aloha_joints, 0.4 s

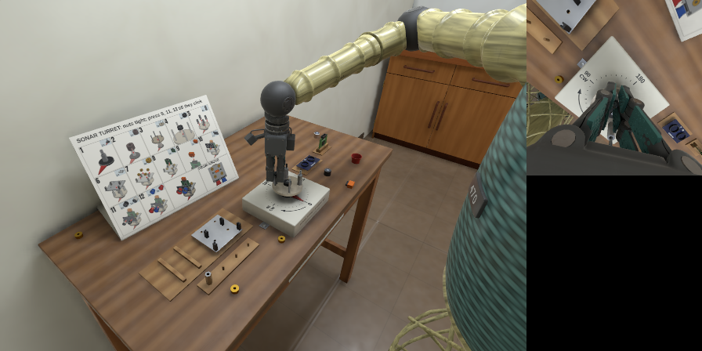R joints 75 69 85 124 75 78 43, 568 -322 123, 0 0 -100, 24 -97 0, 8. Torso joints 840. Base. Camera 334 357 648, 30 -75 -59, -93 -37 0
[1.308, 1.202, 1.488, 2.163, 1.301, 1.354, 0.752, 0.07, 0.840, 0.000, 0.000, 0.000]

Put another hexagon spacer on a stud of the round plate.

[1.275, 1.196, 1.503, 2.153, 1.284, 1.347, 0.750, 0.00, 0.840, 0.000, 0.000, 0.000]
